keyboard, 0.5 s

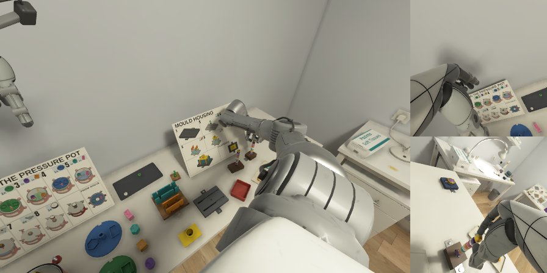R 269 680 724, 5 100 -2, 95 -5 -31, 9, tips 17 33 122, 19 68 123, 7 48 70, -11 45 61. L -373 199 312, 0 100 0, 78 0 -62, 104, tips 9 10 133, 25 -112 135, 6 -113 135, -11 -113 131. Base. Camera 803, 0 66 75, 100 0 0

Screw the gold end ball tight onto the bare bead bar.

R> d2 w1 q38 index -1 0 0 middle 0 0 4 ring 0 0 5
